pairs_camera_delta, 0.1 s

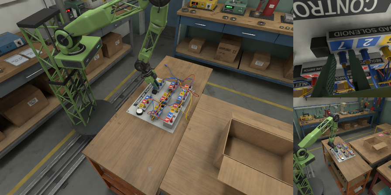R 91 -77 1234, 52 69 50, 30 -70 65, 26. Base. Camera 883, 0 -68 -73

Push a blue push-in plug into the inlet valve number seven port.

position x=-3 y=-4 z=-3 grip=+1 | base forward=+0 left=+0 turn_left=+0.0
